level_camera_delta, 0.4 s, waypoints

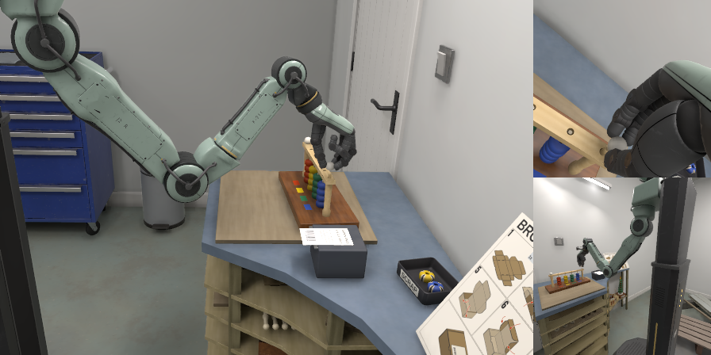R 178 465 1199, 0 100 0, 99 0 14, 14, tips 19 39 148, 30 70 150, 8 73 150, -13 52 68. Base. Camera 1474, 1 39 92, 100 -4 0

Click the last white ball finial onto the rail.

R500502500500500500487t501515496i499493498m499493498r500500500 B500500500
